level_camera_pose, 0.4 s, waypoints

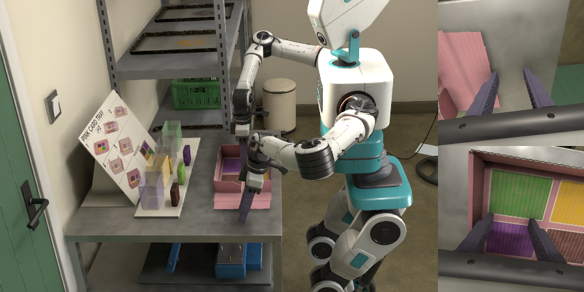R 26 989 1759, 0 100 0, -9 0 -100, 68. L 6 986 1419, -29 96 -1, -4 -2 -100, 49. Base. Camera 1003, -3 46 89, 100 7 0
R507747690500600500491500400068 L501747605471596499496498400049 B500500500

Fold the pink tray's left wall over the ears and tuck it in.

R507749690500600500491500400068 L501740608493600499495499400050
